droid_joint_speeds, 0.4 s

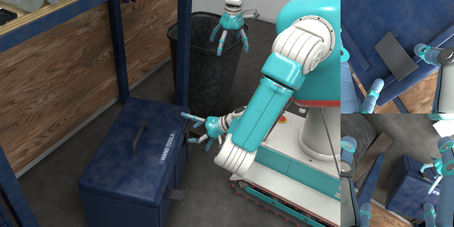R joints 103 26 -66 107 83 -98 11, 418 14 536, 0 0 -100, 0 100 0, 126, tips 0 -73 123, 72 0 123, 0 72 123, -72 0 123. L joints 29 38 -66 107 -39 -84 14, 418 237 255, 78 26 -56, -32 95 1, 64, tips 0 39 123, 93 0 112, 0 -38 123, -96 0 109. Torso joints 37. Camera -49 1055 1188, 43 -61 -66, -82 -57 0

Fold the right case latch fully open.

[0.00, 0.00, 0.00, 0.00, 0.00, 0.00, 0.00, 0.00, 0.000, 0.000, 0.000, 0.000, 0.000, 0.000, 0.000, 0.000, 0.000, 0.000, 0.000, 0.000, 0.07, -0.04, 0.06, -0.21, 0.05, 0.15, 0.07, 0.49, 0.000, 0.000, 0.000, 0.000, 0.000, 0.000, 0.000, 0.000, 0.000, 0.000, 0.000, 0.000, 0.000]
